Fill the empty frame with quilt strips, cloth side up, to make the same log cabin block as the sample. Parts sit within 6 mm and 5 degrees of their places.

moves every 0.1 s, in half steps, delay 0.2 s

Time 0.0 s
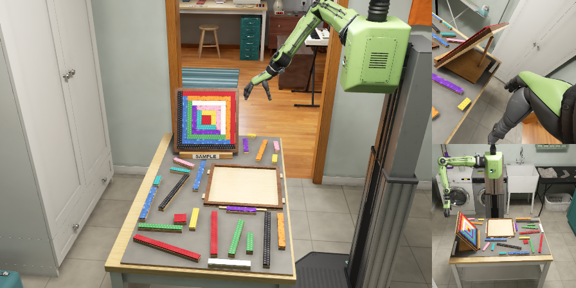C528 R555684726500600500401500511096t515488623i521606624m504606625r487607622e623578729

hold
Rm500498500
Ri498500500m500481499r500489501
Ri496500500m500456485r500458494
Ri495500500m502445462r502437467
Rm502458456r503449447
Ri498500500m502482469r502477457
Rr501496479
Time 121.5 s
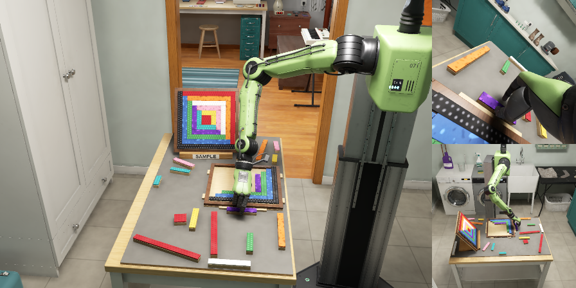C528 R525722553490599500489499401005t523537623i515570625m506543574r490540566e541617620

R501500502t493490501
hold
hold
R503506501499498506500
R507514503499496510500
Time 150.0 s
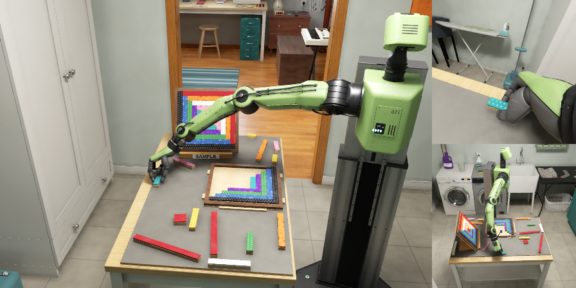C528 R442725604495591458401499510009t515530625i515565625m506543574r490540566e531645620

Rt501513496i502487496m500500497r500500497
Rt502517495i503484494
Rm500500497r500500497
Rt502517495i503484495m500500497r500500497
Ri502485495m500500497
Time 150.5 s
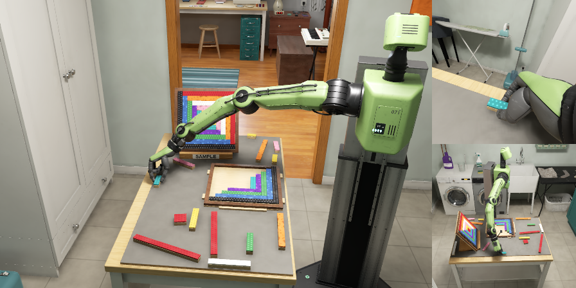C528 R442725604495591458401499510007t515531624i515562625m507544572r490540564e531645620

Rm500500497r500500497
hold
R500492500m500500497r500501497e500492500
R500476500e500478500
R502460499m500500497r500501498e500462500
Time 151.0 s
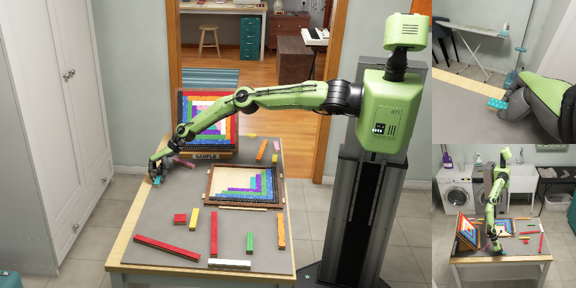C528 R442725604495591458401499510007t515531624i515562625m507544568r490540560e531645620

R502450499e499454498
R503442501m500501498r500501498e498450497
R503446501e498452497
R504454499e500456500
R504456499e500458500
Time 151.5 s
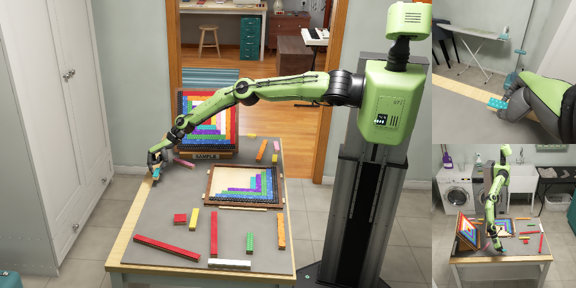C528 R442714604496591458400500510007t515531624i515562625m507544564r490542557e531635620

R504454499e500456500
R504456499e500458500
R504466499e502464503
R502482499
R500496500
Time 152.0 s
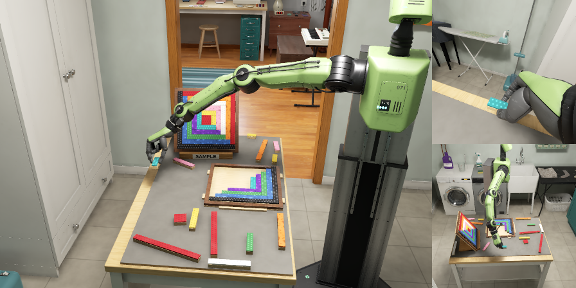C528 R442702604496591458400500510007t515531624i515562625m507545563r490542556e531622620

hold
hold
hold
R518504495504486495500
R539512491506468491500
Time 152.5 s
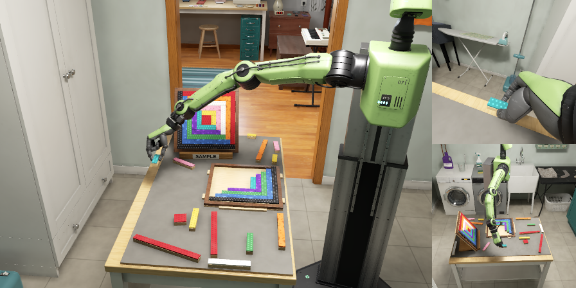C528 R442700604495591458401499510007t515531624i515562625m507545563r490542556e531620620

R561518486508450487500
R578520484508438487500
R590520484506432487500
R599520483499430488500
R605518481492428491500
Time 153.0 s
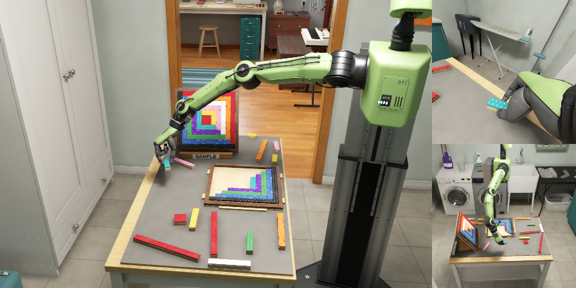C528 R455704602516593466403508476007t515531624i515562625m507545563r490542556e532620621

R609516483486430493500
R614514487478432495500
R618514487470434498500
R622516489462438504500
R623516491456446505500
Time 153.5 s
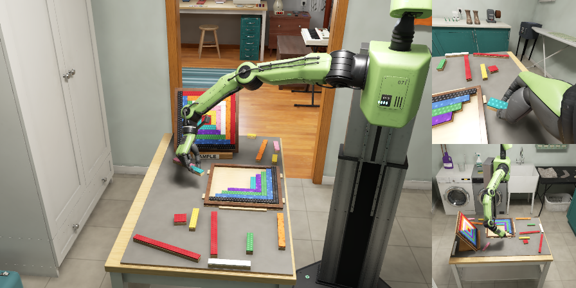C528 R484709598541588477439507421007t515531624i515562625m507545563r490542556e535623625

R620516493452456508500
R611516494453466509500
R586514496465478509500
R557508496476488507500
R529502497488494503500
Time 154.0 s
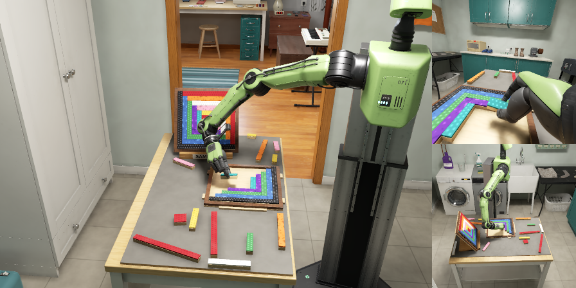C528 R517714595547580464482468407007t515531624i515562625m507545563r490542556e543632633

hold
hold
hold
hold
R501510502489502509500
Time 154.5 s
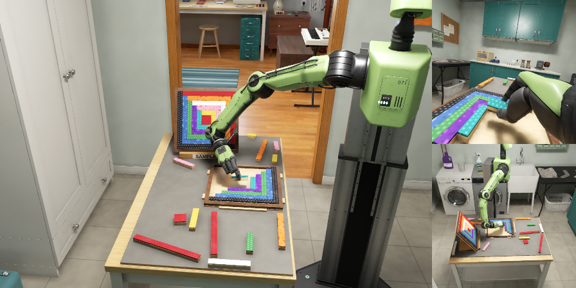C528 R524715594547577458489458410007t515531624i515562625m507545563r490542556e546635635

R502520503483504518500
R502528499506504513500
R502530489529500505500
R503522483526500502500
R503510483
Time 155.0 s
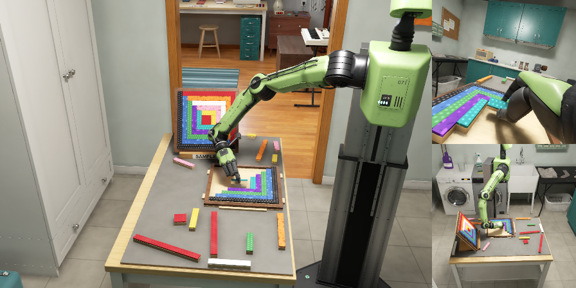C528 R524719594539581457491457410007t515531624i515562625m507545563r490542556e549638636

R506504487500500500500
R508500490496500501500
R509500496491500501500
R511500498491500501500
R507500500
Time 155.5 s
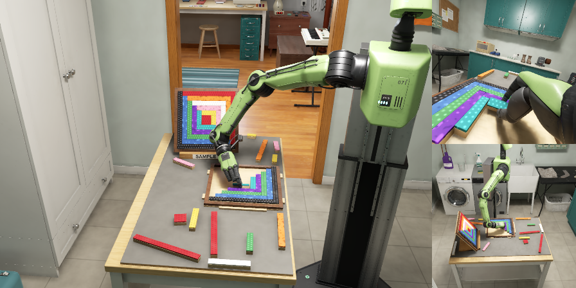C528 R526722590539584462491462408007t515531624i515562625m507545563r490542556e547634636

R501500502502500499500
hold
hold
Rt502513496i502488496r500501500
Rt501504499i501496499
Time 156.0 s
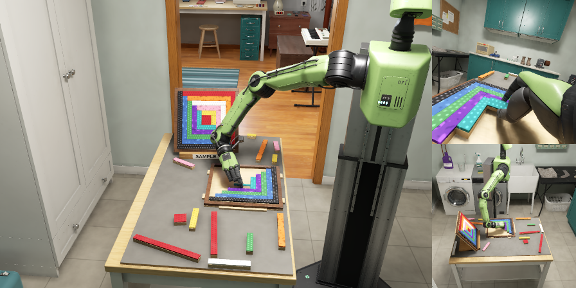C528 R527722590539583460491461409007t515531624i515563625m507545563r490542556e548635636

Rt500499500i500501500r500499500
Rt500498500i500502500r500499500
Rt500497500i500503500
Rt500496500i500504500
Rt500488500i500512500m500499505r500499504
Rt500486500i500513500m500498507r500499506
Rm500498508r500500507
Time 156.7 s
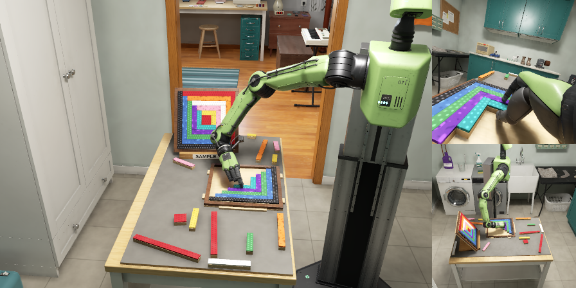C528 R527722590539583460491461409014t515527624i515568625m507545563r490542556e548635636

Rm499500506r500499506
Rt500495500r500499504
Rt499495500m500501502r500499503
Rt499494500
Rm500500501
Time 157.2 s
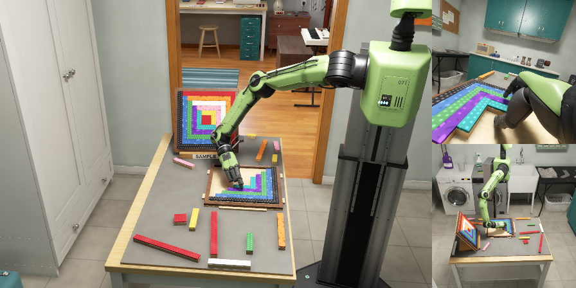C528 R527722590539583460491461409030t516516624i515579625m506544573r490540566e548635636

Rt499494500
Rt499494501
Rt499493501
Rt498493501
hold
Rt498492500
R503494501e501492502
R503478501t497492500e501476502
R503458501e500462500
R503446501t501503500e497454499
